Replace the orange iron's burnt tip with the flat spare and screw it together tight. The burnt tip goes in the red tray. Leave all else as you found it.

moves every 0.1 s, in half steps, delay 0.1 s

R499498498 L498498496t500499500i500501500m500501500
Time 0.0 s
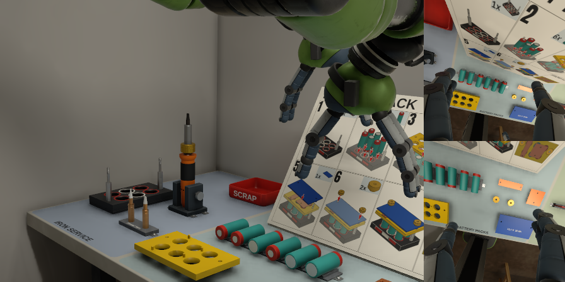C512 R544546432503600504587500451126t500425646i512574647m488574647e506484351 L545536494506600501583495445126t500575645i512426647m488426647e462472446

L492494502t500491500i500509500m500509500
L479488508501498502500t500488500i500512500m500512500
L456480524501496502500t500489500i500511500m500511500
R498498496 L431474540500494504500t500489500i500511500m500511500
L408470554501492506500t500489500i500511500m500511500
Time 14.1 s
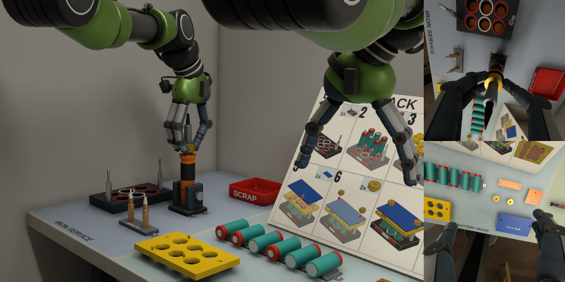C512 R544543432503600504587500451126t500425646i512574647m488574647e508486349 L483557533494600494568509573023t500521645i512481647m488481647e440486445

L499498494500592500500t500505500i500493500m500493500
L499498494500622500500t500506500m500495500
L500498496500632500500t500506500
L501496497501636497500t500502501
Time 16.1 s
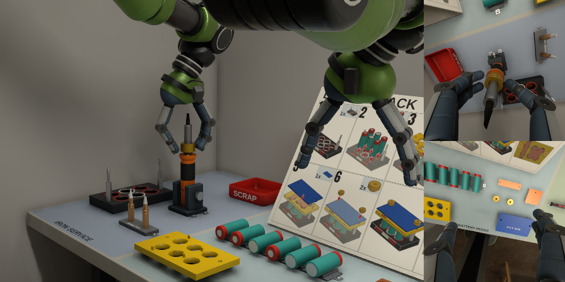C512 R544543432502600504587500451126t500425646i512574647m488574647e508486349 L483557533509600503408510463036t500527646i512474647m488474647e455470466

L499498498501636502500
L499496498501636502500
L499496498501636502500
L499498498501634502500
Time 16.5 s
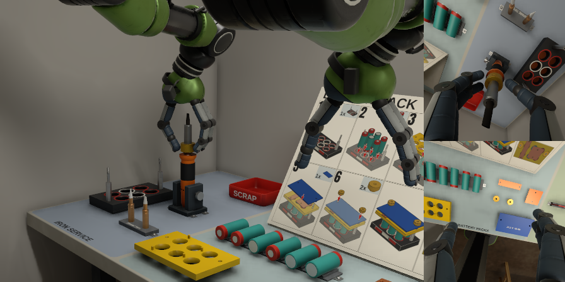C512 R544543432502600504587500451126t500425646i512574647m488574647e508486349 L483557533508600495413509548036t500527646i512474647m488474647e452478456

L499498498502634499500
L501498497502634499500
L501496497502630499500
L500496500503606501500
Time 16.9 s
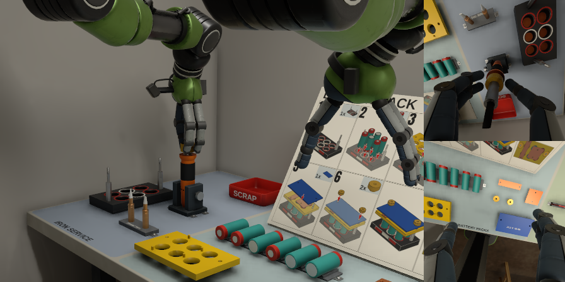C512 R544543432502600504587500451126t500425646i512574647m488574647e508486349 L483557532502600490472510596036t500527646i512474647m488474647e446484447

L498496501503576501500
L499498498502544499500
hold
hold
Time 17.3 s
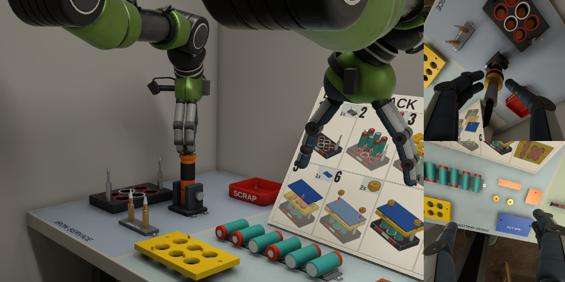C512 R544543432502600504587500451126t500425646i512574647m488574647e508486349 L483557533498600491513509599036t500527646i512474647m488474647e443486444

L499498498500502500500
hold
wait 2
Lt500491500i500508500m500508500
Lt500496499i500503499m500503499
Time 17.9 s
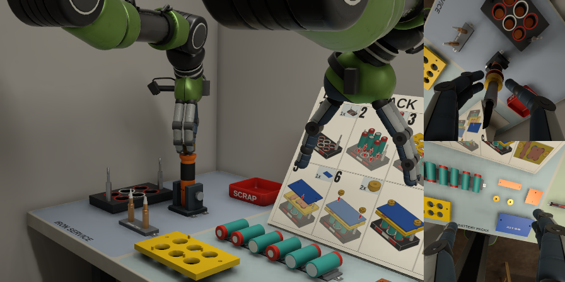C512 R544543432502600504587500451126t500425646i512574647m488574647e508486349 L483557533498600491517509598036t500527646i512474647m488474647e442486444

L499498498500498500500t500485495i500512497m500512497
Lt500495500i500505500m500505500
Lt500502501i500503501m500503501
L498496496502498499500t500492498i500505499m500506499
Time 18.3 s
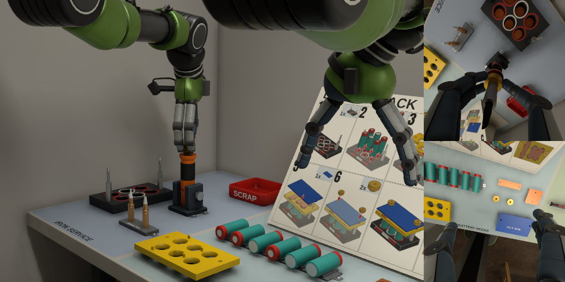C512 R544543432502600504587500451126t500425646i512574647m488574647e508486349 L483557533498600491516509598022t500520644i512481646m488481646e442486444

L498498496502494499500t500478489i500517493m500517493
L499498498500482500500t500466480i500526487m500526487
L498498496500448500500
L497496495500410500500t500467482i500526488m500527488
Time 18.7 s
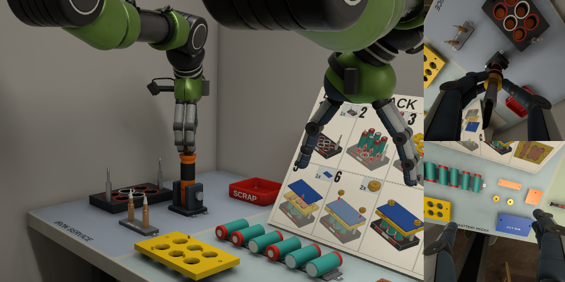C512 R544543432502600504587500451126t500425646i512574647m488574647e508486349 L483557533499600491513509599019t500518644i512482646m488482646e442486444

L497496495500382500500t500468482
L497496495501368502500
L497496495501366502500
L497496495501364502500
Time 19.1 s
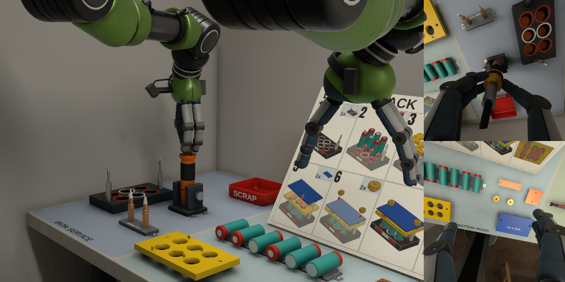C512 R544543432503600504587500451126t500425646i512574647m488574647e508486349 L483558533504600491456510589019t500518643i512482645m488482646e446483448

L499496494501364502500
L499496494501364502500
L499496494499366503500
L500496496498366501500
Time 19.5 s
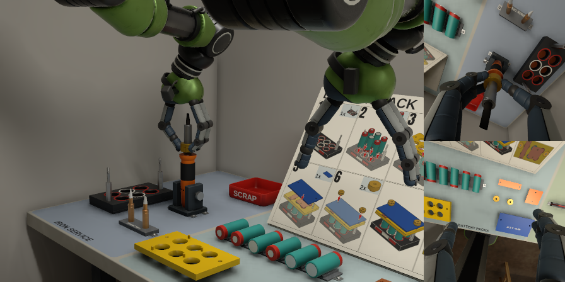C512 R544543432503600504587500451126t500425646i512574647m488574647e508486349 L482557533509600496409509541019t500518643i512482646m488482646e452477456

L502496495498366501500
L502496495500364500500
L502496495500364500500
L503496496498364501500
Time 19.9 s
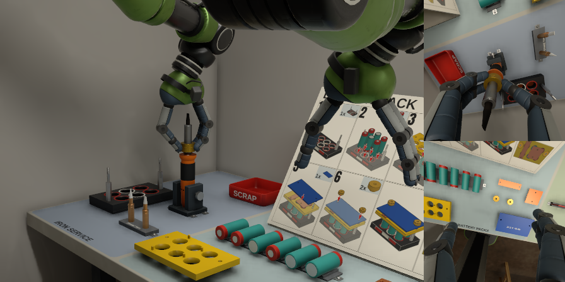C512 R544543432503600504587500451126t500425646i512574647m488574647e508486349 L483557532508600503406509466019t500518643i512482645m488482646e455469466

L503494496497366499500
L503494496499366498500
L502496499499364498500
L502496499499364498500
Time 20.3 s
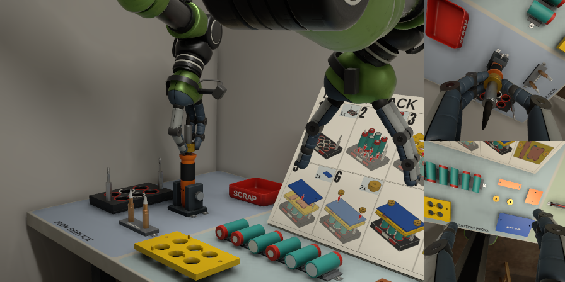C512 R544543432502600504587500451126t500425646i512574647m488574647e508486349 L483557532502600509466509406019t500518643i512483645m488482646e454466471

L502496499499364498500
L502496499501364497500
L500496500501364497500t500469483m500527487
L500496500501364497500
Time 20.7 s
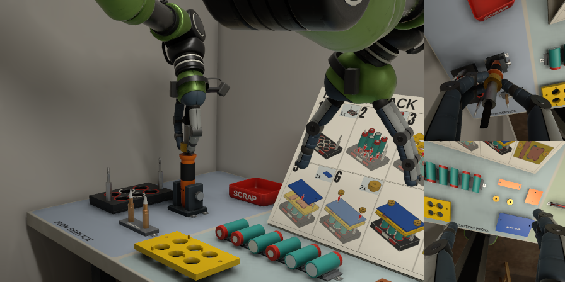C512 R544543432502600504587500451126t500425646i512574647m488574647e508486349 L484557532495600508541509409019t500518643i512482645m488482646e448471467

L500496500501364497500
L498496501501364497500
L498496501501364497500
L498496501501364497500
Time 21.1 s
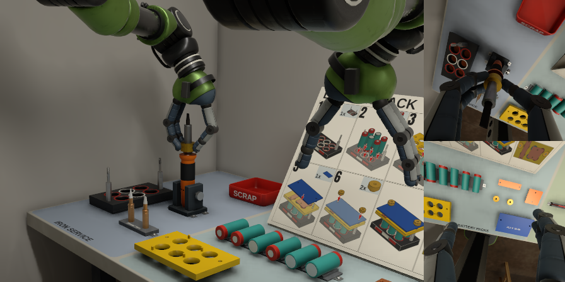C512 R544543432502600504587500451126t500425646i512574647m488574647e508486349 L484557532491600504589510456019t500518643i512483646m488482646e443479458

L497496499502364499500
L497496499504368498500
L497496499504386498500
L497496499504410498500
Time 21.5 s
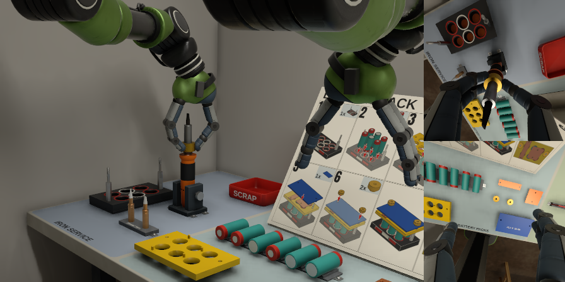C512 R544543432502600504587500451126t500425646i512574647m488574647e508486349 L484557533491599495591510541019t500518643i512483645m488482646e441484449

L496496497504442498500
L498496496
hold
hold
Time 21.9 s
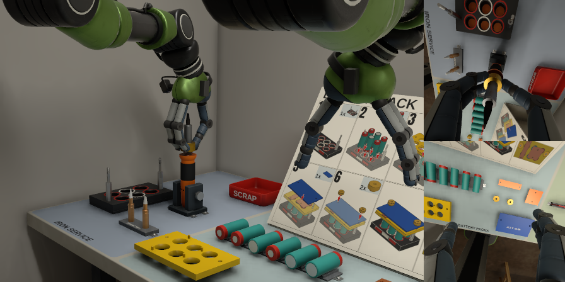C512 R544543432502600504587500451126t500425646i512574647m488574647e508486349 L483557533494600493568509573019t500518643i512483645m488482646e440486445

hold
L498496496500502500500t500476489i500520492m500521491
Lt500491497i500507498m500508498
L498496496500508500500t500501500i500499500m500499500
L498496496500518500500t500502500i500498500m500498500
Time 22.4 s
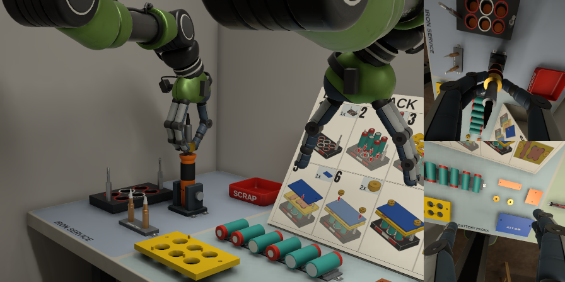C512 R544543432502600504587500451126t500425646i512574647m488574647e508486349 L483557533494600494567509574019t500519644i512482646m488482646e440486445

L500496496500554500500t500502500i500497500m500497500
L500498496500592500500t500502500i500496500m500496500
L500498496500620500500t500502499i500497500
L500498496500630500500
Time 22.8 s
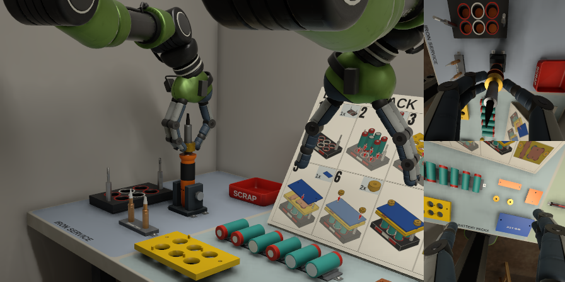C512 R544543432502600504587500451126t500425646i512574647m488574647e508486349 L483557533493600494578509562025t500522644i512480646m488480646e440485447

L500496496501634497500
L502496495501634497500
L500496496499634498500
L500496496500634500500t500500501i500498500m500498500
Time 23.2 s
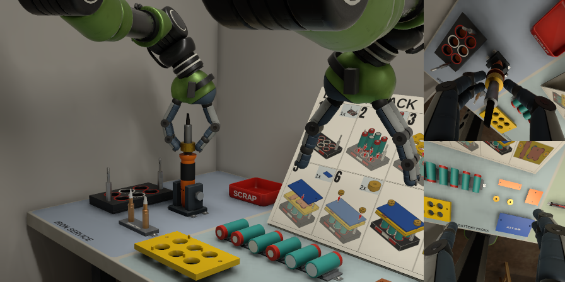C512 R544543432503600504587500451126t500425646i512574647m488574647e508486349 L483557532491600502598509482030t500524643i512477646m488477646e442481455

L498496496500634500500t500502501i500497500
L499496494499634498500
L497496495497634499500t500502501
L497496495498634501500t500502501m500499500
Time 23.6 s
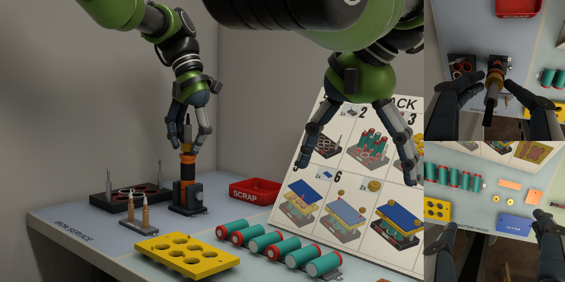C512 R544543432502600504587500451126t500425646i512574647m488574647e508486349 L483557532495600508557510419033t500525644i512475646m488475646e446474465

L498496496498634501500
L498496496500634500500i500499501
L498496496500634500500
L497496495500634500500
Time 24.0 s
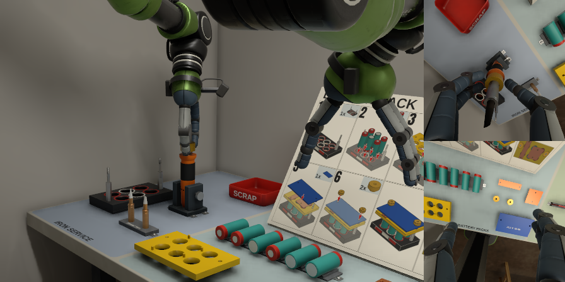C512 R544543432503600504587500451126t500425646i512574647m488574647e508486349 L483557532502600509483509402035t500527645i512474646m488474646e452466472

L498496496501634502500
L496496497501634502500
L496496497501634502500
L496496497501634502500
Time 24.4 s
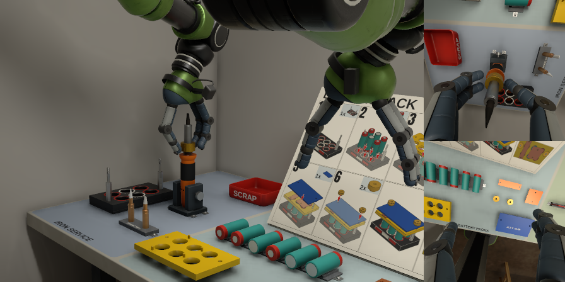C512 R544543432502600504587500451126t500425646i512574647m488574647e508486349 L483557533508600505419510442036t500527645i512473647m488474646e455468468

L498496496501634502500
L499496498501632502500
L499498498501632502500
L499498498501634502500
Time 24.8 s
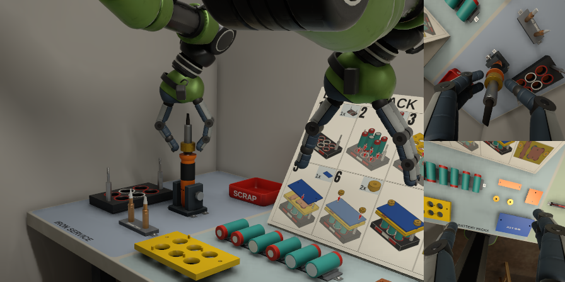C512 R544543432502600504587500451126t500425646i512574647m488574647e508486349 L483557533509600498402510515036t500527645i512473647m488474646e453475459

L499498498501634502500
L499498498503634501500
L501498497502634499500
L501498497502630499500
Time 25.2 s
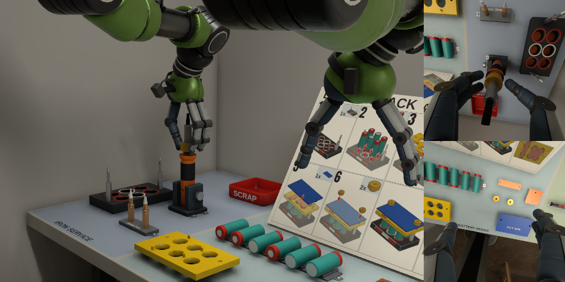C512 R544543432502600504587500451126t500425646i512574647m488574647e508486349 L483557533505600492441509580036t500527645i512473647m488474646e448482450

L500496500502614499500
L500496500503590501500
L500496500502556499500
L499498498502528499500
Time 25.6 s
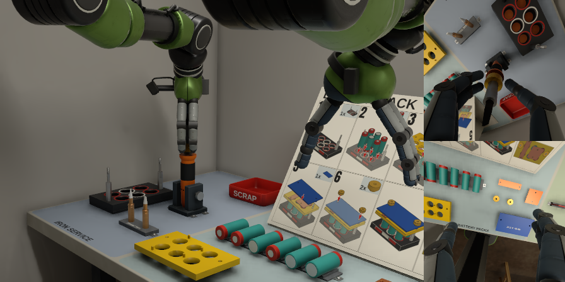C512 R544543432502600504587500451126t500425646i512574647m488574647e508486349 L483557533499600491505509599036t500527645i512473647m488474646e443485445

hold
L498498496
hold
hold
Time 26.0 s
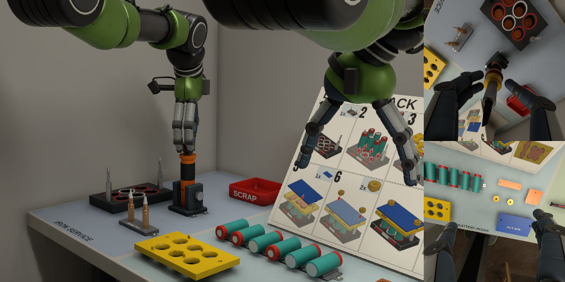C512 R544543432502600504587500451126t500425646i512574647m488574647e508486349 L483557533498600492517509598036t500527645i512473647m488474646e442486444

Lt500492500i500509499m500508500
L498498496500498500500t500497500i500504499m500502500
Lt500486495i500513496m500511497
Lt500496500i500505500m500505500
L501498497500498500500t500502501i500503501m500504501
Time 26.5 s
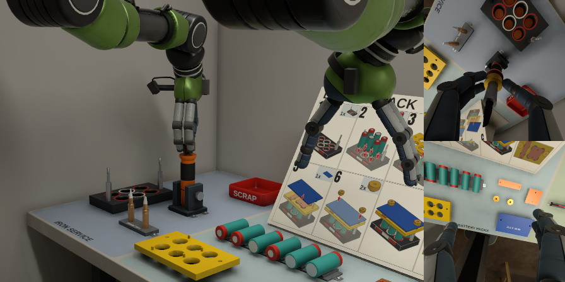C512 R544543432502600504587500451126t500425646i512574647m488574647e508486349 L483557533499600492516509598025t500521645i512480646m488479646e442486444

Lt500493498i500504499m500505499
L501498497500494500500t500479491i500515494m500516494
L499498498500484500500t500467481i500524488m500525488
L498498496500448500500t500467481i500524488m500525488
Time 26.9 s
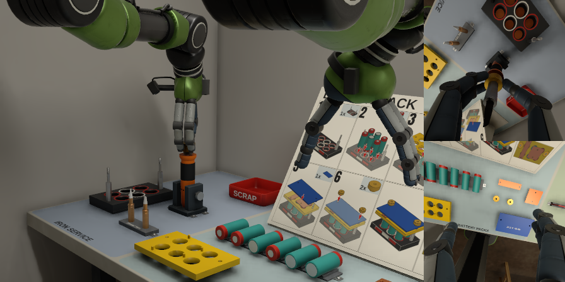C512 R544543432503600504587500451126t500425646i512574647m488574647e508486349 L483557533499600491515509598021t500520644i512482646m488482646e442486444

L497496495500410500500t500468482i500526488m500527488
L497496495500380500500
L497496495501368502500
L497496495501364502500
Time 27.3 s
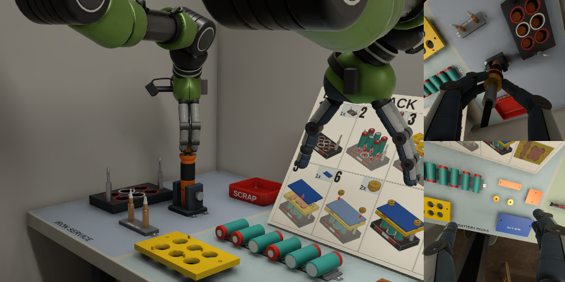C512 R544543432503600504587500451126t500425646i512574647m488574647e508486349 L483557533503600491474510596019t500518643i512483645m488482646e445484446

L497496495501364502500
L497496495501364502500
L499496494501366502500
L499496494499366503500
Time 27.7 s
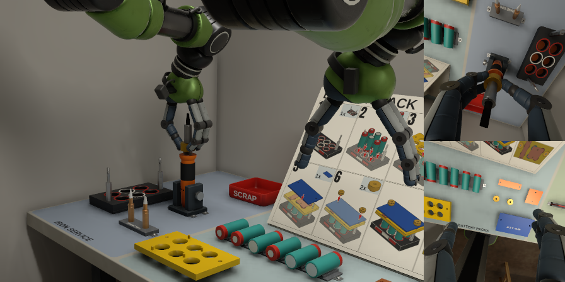C512 R544543432503600504587500451126t500425646i512574647m488574647e508486349 L483557533508600494419510558019t500518643i512483645m488482646e450479454

L500496496498366501500
L500494496498364501500
L500494496498364501500
L502494495498364501500
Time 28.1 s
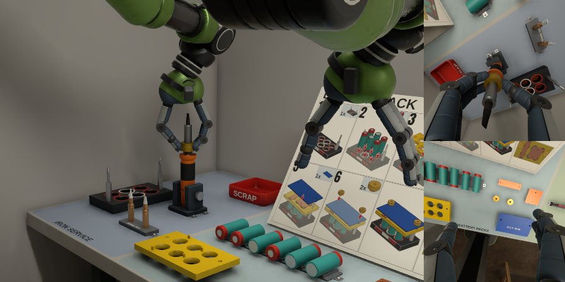C512 R544543432503600504587500451126t500425646i512574647m488574647e508486349 L483557532509600502404509476019t500518643i512483645m488482646e455472464

L503494496498364501500
L503494496500364500500
L501494497499364498500
L501496497499366498500
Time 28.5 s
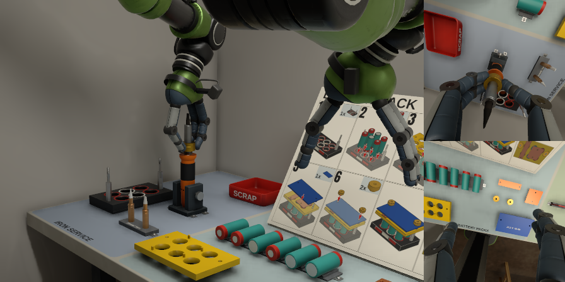C512 R544543432502600504587500451126t500425646i512574647m488574647e508486349 L483557532504600508449509415019t500518643i512483645m488482646e455466471

L502496499499366498500
L502496499499364498500
L500496500499364498500
L500496500501364497500
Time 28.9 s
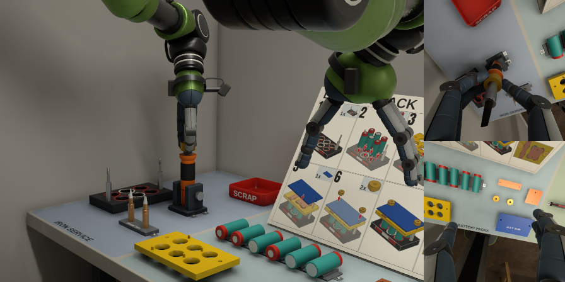C512 R544543432502600504587500451126t500425646i512574647m488574647e508486349 L483557532498600509513509401019t500518643i512483645m488482646e449469469

L500496500501364497500
L500496500501364497500
L498496501501364497500
L498496501501364497500
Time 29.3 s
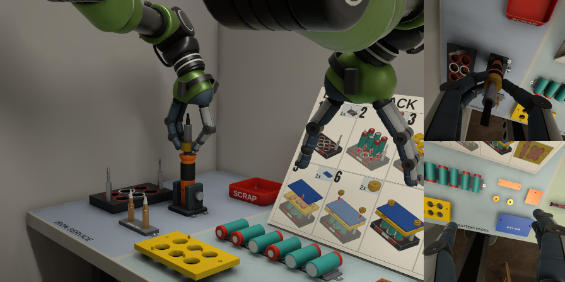C512 R544543432502600504587500451126t500425646i512574647m488574647e508486349 L484557532492600505585510447019t500518643i512483645m488482646e444477460

L497496499501364497500
L497496499502364499500
L496496500502368499500
L497496499504386498500
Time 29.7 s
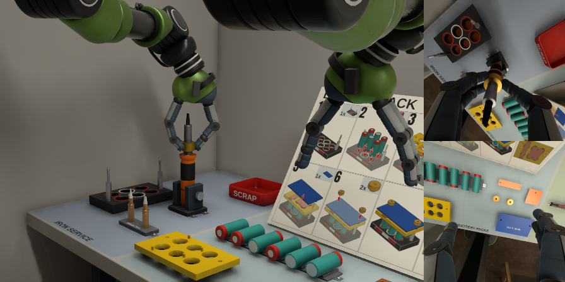C512 R544543432502600504587500451126t500425646i512574647m488574647e508486349 L484557533491600497597510522019t500518643i512483645m488482646e441483451

L497496499504408498500t500469484m500527487
L496496497504442498500
L498496496
hold
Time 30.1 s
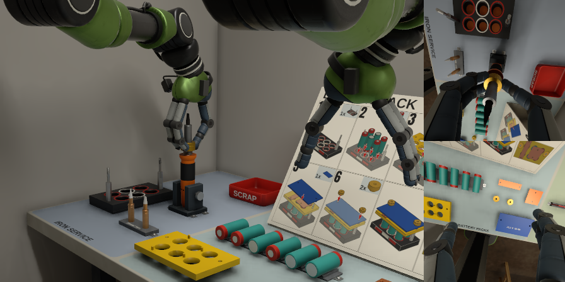C512 R544543432502600504587500451126t500425646i512574647m488574647e508486349 L483557533494600493569509571019t500518643i512483645m488482646e440486445

hold
hold
Lt500476489i500520492m500521491
L498496496500502500500t500491497i500507498m500507498
L498496496500508500500t500501500i500499500m500499500
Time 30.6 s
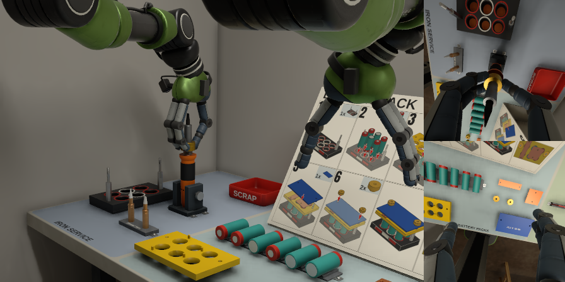C512 R544543432502600504587500451126t500425646i512574647m488574647e508486349 L483557533494600494566508574019t500518643i512483645m488482646e440486445

L498496496500518500500t500502500i500498500m500498500
L500496496500554500500t500503500i500497500m500497500
L500498496500590500500t500503500i500497500m500496500
L500498496500620500500m500497500
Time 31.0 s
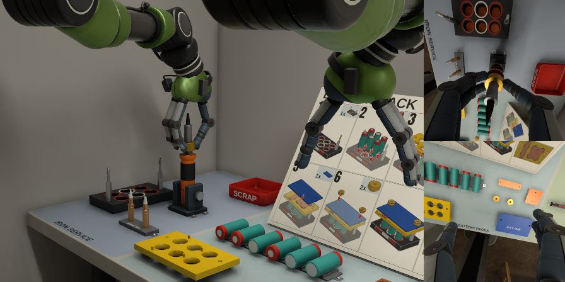C512 R544543432502600504587500451126t500425646i512574647m488574647e508486349 L483556533493600495578509561026t500522644i512480646m488480646e440486445

L500498496500630500500
L501496497500634500500
L502496495499634498500
L500496496499634498500
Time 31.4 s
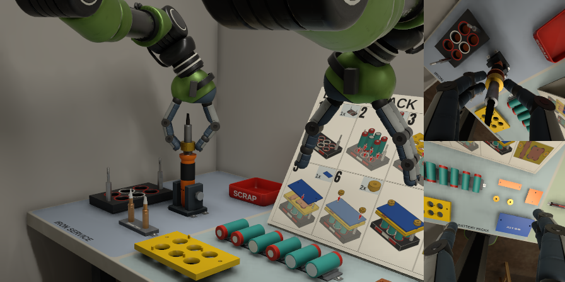C512 R544543432503600504587500451126t500425646i512574647m488574647e508486349 L483557532490600501599510492029t500524644i512478646m488477646e441482452

L499496494499634498500i500498500m500498500
L497496495499634498500t500501500i500497500m500497500
L497496495499634498500t500502501
L498496496500634500500i500497500
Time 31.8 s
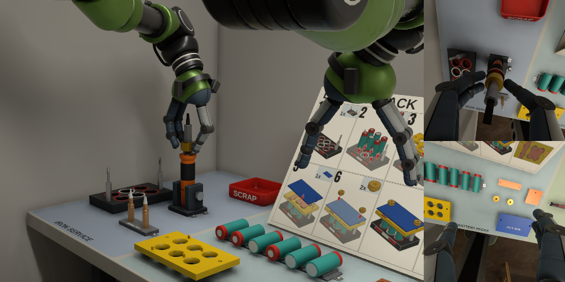C512 R544543432503600504587500451126t500425646i512574647m488574647e508486349 L483557532494600507565509425032t500524644i512476646m488475646e445476462

L498496496498634501500t500502501
L500496496498634501500i500499501
L497496495498634501500
L497496495500634500500
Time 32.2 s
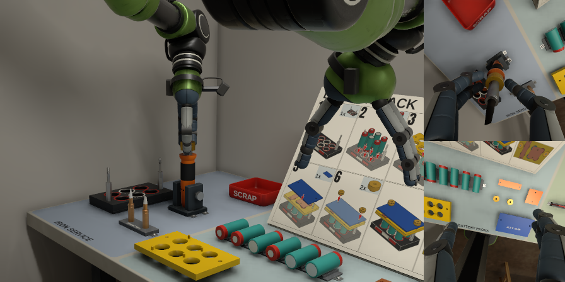C512 R544543432503600504587500451126t500425646i512574647m488574647e508486349 L483557533501600509493509401035t500526645i512474646m488474646e451468471

L496496495500634500500
L498496496500634500500
L498496496501634502500
L498496496501634502500t500501500
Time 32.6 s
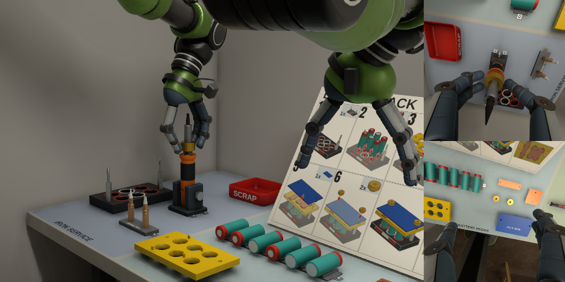C512 R544543432503600504587500451126t500425646i512574647m488574647e508486349 L483557533508600506425509434035t500526645i512474647m488474646e455467470

L496496497501634502500
L497496499501634502500
L499498498501634502500
L499498498501632502500
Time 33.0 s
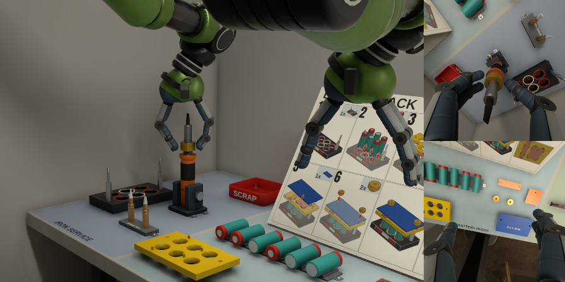C512 R544543432502600504587500451126t500425646i512574647m488574647e508486349 L483557533509600500401509496036t500527645i512474647m488474646e454474461

L499498498501632502500
L499498498503634501500
L499498498502634499500
L501498497502634499500
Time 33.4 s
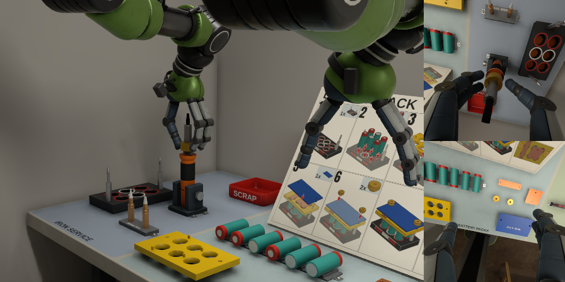C512 R544543432502600504587500451126t500425646i512574647m488574647e508486349 L483557533506600493433509574036t500527645i512474647m488474646e449481452

L501496497502630499500
L499496498503614501500
L500498500503590501500
L500498500502556499500
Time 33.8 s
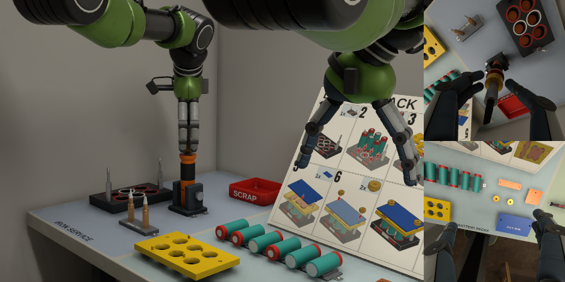C512 R544543432502600504587500451126t500425646i512574647m488574647e508486349 L483556533500600491499509600036t500527645i512474647m488474646e444485445

L499498498502528499500
hold
hold
hold
